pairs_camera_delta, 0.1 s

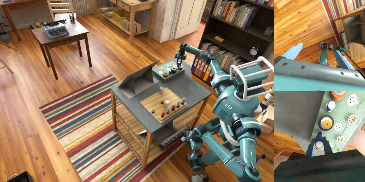R 450 -296 1933, -6 72 70, -94 -28 21, 24. L 353 374 1176, -5 71 70, 1 -70 71, 110. Base. Camera 1282, 5 -71 -70

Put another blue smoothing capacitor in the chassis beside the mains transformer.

R: position x=+0 y=+17 z=+23 rotation rx=+0.3 ry=+0.1 rz=+0.0 grip=-4 | L: position x=+0 y=+0 z=+0 rotation rx=+0.0 ry=+0.0 rz=+0.0 | base forward=+0 left=+0 turn_left=+0.0
